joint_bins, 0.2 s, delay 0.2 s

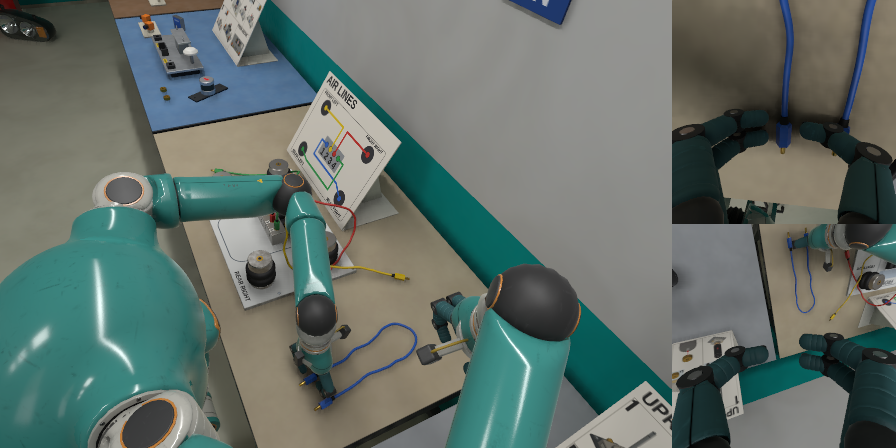R joints 125 93 -59 99 121 -101 -42, 466 -284 1141, 18 29 -94, 1 95 30, 30, tips 0 -24 130, 12 23 131, -12 23 131. L joints 107 23 -79 107 -99 87 26, 347 -81 783, 0 0 -100, 16 -99 0, 30, tips 0 24 130, 12 -23 130, -12 -23 130. Torso joints 386. Base. Camera 162 -477 1668, 33 63 -70, 91 -41 6

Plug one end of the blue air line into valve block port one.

128 128 128 128 128 128 128 60 128 128 128 128 128 128 128 128 128 128 128 128 128 128 128 128 49 128 124 128 128 133 128 128 132 128 128 128 128 128
